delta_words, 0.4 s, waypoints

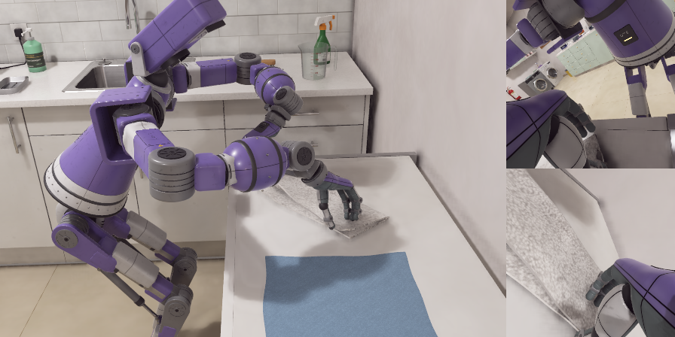R 192 683 1071, 21 94 -27, 78 1 63, 45, tips 15 16 125, 21 77 125, 4 76 126, -12 73 122. L -28 680 1384, -14 98 -12, 76 18 62, 45, tips 15 -16 124, 21 -76 126, 4 -77 125, -12 -75 122. Camera 712, -1 45 89, 100 3 0

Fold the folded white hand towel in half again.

R left 44 up 9 near 36 close 1t500501500i500499500m500500500r500505500 L left 44 up 9 near 36t500500500i501499499m500499500r500497500
